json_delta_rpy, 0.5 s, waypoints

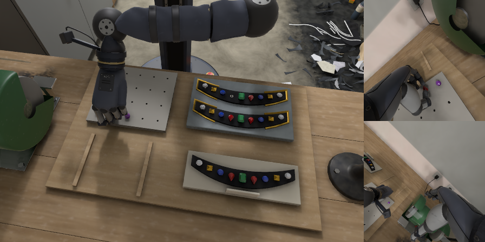R 452 -293 343, 0 0 -100, 100 0 0, 96, tips 15 -12 123, 21 106 124, 4 106 125, -13 107 122, -28 104 102. L 527 -149 32, 0 0 -100, -99 16 0, 6, tips 18 -31 106, 18 -61 108, 7 -44 70, -10 -40 62, -21 -39 56. Camera 863 32 585, -50 0 -87, 0 100 0

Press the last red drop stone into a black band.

{"right": {"position": {"x": -0.4, "y": 0.3, "z": 0.3}}, "left": {"position": {"x": -12.3, "y": 77.8, "z": 34.1}, "rotation": {"roll": 0.0, "pitch": -0.1, "yaw": 0.0}, "grip": 0.00, "thumb": {"thumb_x": 0.0, "thumb_y": -3.9, "thumb_z": -1.7}, "index": {"index_x": 1.1, "index_y": 3.9, "index_z": -1.2}, "middle": {"middle_x": 0.0, "middle_y": 0.0, "middle_z": -3.0}, "ring": {"ring_x": 0.0, "ring_y": -1.0, "ring_z": -3.0}, "little": {"little_x": 0.0, "little_y": -1.0, "little_z": -2.0}}}
